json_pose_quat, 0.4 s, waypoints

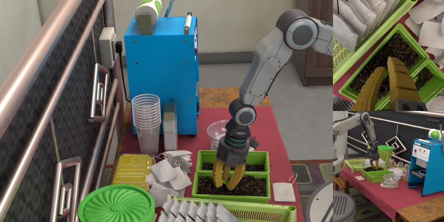R 441 331 63, 16 14 -98, 98 -12 15, 17. Camera -157 1509 1024, 49 -73 -47, -85 -53 -5
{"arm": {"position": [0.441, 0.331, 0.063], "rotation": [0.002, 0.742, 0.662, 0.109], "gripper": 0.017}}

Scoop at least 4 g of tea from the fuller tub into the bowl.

{"arm": {"position": [0.439, 0.330, 0.076], "rotation": [0.003, 0.746, 0.666, 0.009], "gripper": 0.009}}
